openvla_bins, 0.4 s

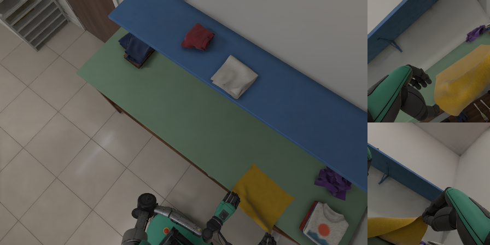R 404 548 1027, 48 -79 37, 7 -38 -92, 0, tips 13 42 124, 20 48 125, 4 48 125, -13 47 121, -28 49 109. L 252 406 1094, 40 -21 89, -53 74 41, 50, tips 15 -14 125, 21 -79 125, 4 -79 126, -13 -80 121, -28 -82 109. Base. Camera 1219, 0 -27 -96

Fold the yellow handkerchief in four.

129 129 136 128 128 128 0 128 128 128 128 128 128 128 128 128 128 128 128 128 128 128 140 114 128 92 97 135 134 128 128 128 128 128 128 128 128 128 128 128 128 128 128 128 128 128 128
